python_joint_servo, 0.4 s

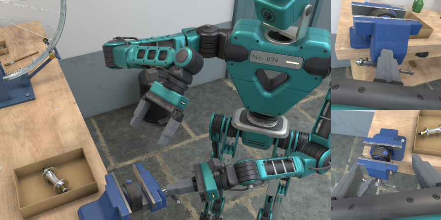R joints 88 58 -69 128 -125 106 83, 465 -276 247, 64 -30 -70, -43 -90 0, 94. L joints 32 -5 -43 83 50 -39 150, 503 -200 82, 40 -88 -25, -91 -41 1, 0. Torso joints 217. Camera 1047 -21 841, -73 -26 -64, -33 94 -1
right.servo_j([1.542, 1.011, -1.196, 2.239, -2.183, 1.854, 1.453])
right.gripper.move(0.094)
left.servo_j([0.550, -0.089, -0.744, 1.445, 0.875, -0.672, 2.620])
left.gripper.move(0.000)
torso.move(0.217)

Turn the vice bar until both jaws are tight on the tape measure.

right.servo_j([1.540, 1.011, -1.197, 2.235, -2.184, 1.852, 1.452])
left.servo_j([0.477, -0.096, -0.805, 1.280, 0.987, -0.476, 2.408])
left.gripper.move(0.001)
